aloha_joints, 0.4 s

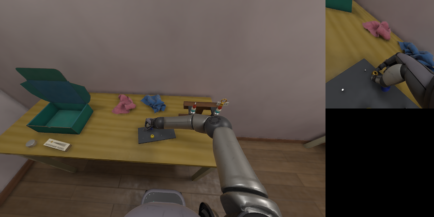R joints 82 11 58 77 -129 -18 85, 518 138 26, -16 37 -91, 92 40 0, 4, tips 13 27 104, 13 49 105, 6 37 59, -8 34 52. Torso joints 846. Base. Camera 129 3 695, 65 3 -76, 5 -100 0
[1.436, 0.197, 1.016, 1.343, -2.245, -0.309, 1.486, 0.05, 0.013, 0.027, 0.104, 0.013, 0.049, 0.105, 0.006, 0.037, 0.059, -0.008, 0.034, 0.052, 0.846, 0.000, 0.000, 0.000]

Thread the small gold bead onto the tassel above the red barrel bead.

[1.617, 0.274, 0.998, 1.511, -2.103, -0.346, 1.445, 0.00, 0.014, 0.037, 0.101, 0.015, 0.038, 0.101, 0.006, 0.037, 0.054, -0.008, 0.034, 0.049, 0.846, 0.000, 0.000, 0.000]
